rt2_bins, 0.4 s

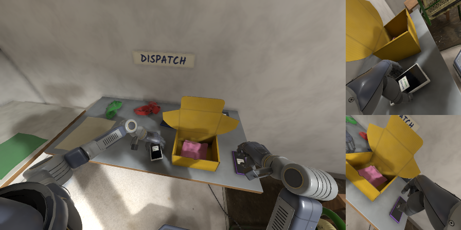R 422 -217 203, 20 5 -98, 95 22 21, 15, tips 15 26 124, 15 67 125, 7 44 74, -10 41 66, -22 39 59. L 509 191 30, 0 0 -100, -35 94 0, 62, tips 16 -9 124, 21 -86 125, 4 -86 125, -12 -85 122, -27 -82 109. Base. Head 10 42. Camera 116 15 684, 73 13 -67, 17 -98 0

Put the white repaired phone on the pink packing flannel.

0 128 128 128 128 128 128 217 128 128 128 128 128 128 128 128 128 128 128 128 128 128 128 128 128 134 128 128 128 128 127 128 128 128 128 128 128 128 128 128 128 128 128 128 128 128 128 128 128 128
